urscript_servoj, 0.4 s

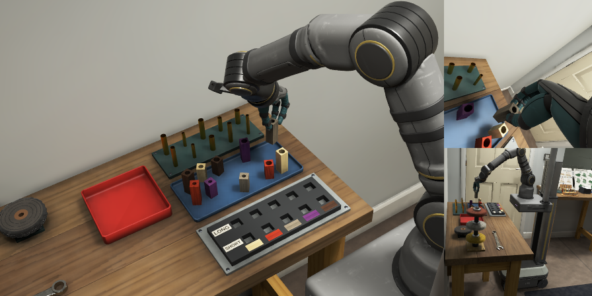R joints -22 23 -5 103 -42 58 110, 498 27 943, 1 0 -100, 37 -93 0, 14, tips 13 25 104, 20 52 105, 5 51 105. Torso joints 539. Base. Camera -247 513 1673, 67 -33 -67, -50 -86 -8
servoj([-0.3783, 0.4045, -0.0918, 1.8039, -0.7417, 1.0065, 1.9167])
rq_move(210)
set_thumb([0.013, 0.025, 0.104])
set_index([0.020, 0.052, 0.105])
set_middle([0.005, 0.051, 0.105])
set_torso([0.539])
set_base([0.000, 0.000, 0.0000])

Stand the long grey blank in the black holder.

servoj([-0.5693, 0.3223, -0.0251, 1.9536, -0.5962, 1.2554, 2.3348])
rq_move(255)
set_thumb([0.014, 0.038, 0.101])
set_index([0.019, 0.045, 0.103])
set_middle([0.005, 0.044, 0.102])
set_base([0.000, 0.000, -0.0005])
